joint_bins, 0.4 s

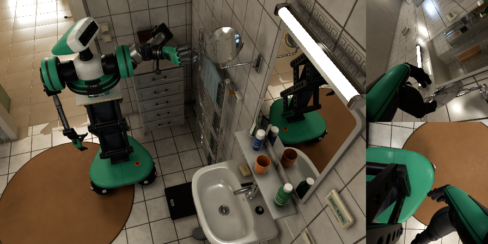R joints -37 15 -9 73 30 -39 23, -17 -195 598, -58 45 -68, 62 -29 -73, 96, tips 15 -12 123, 21 106 124, 4 106 125, -13 107 122, -28 104 102. L joints -13 132 43 89 33 -79 -10, 464 526 1680, -4 100 8, -97 -2 -23, 36, tips 15 -21 124, 24 -72 125, 7 -72 126, -10 -41 66, -21 -39 59. Torso joints 404. Camera 1421 237 2510, -59 14 -79, 25 97 -2

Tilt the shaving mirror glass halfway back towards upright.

127 128 128 130 128 127 129 255 128 128 128 128 128 128 128 128 128 128 128 128 128 128 128 133 127 147 98 144 154 114 96 128 128 128 128 128 128 128 128 128 128 128 128 128 128 128 127
